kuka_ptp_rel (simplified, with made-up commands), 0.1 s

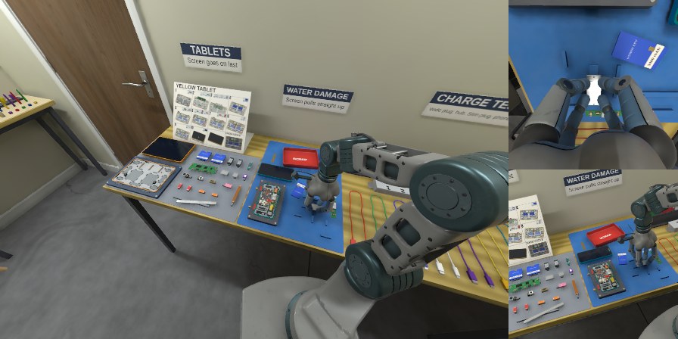R joints 55 -67 -5 132 0 54 75, 412 -83 32, 0 0 -100, 45 -89 0, 26, tips 0 -21 162, 25 0 162, 0 25 162, -22 0 161. Torso joints 461. Base. Camera 21 161 633, 70 -2 -72, -3 -100 0

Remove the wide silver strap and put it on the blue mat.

GRIP(11.7)
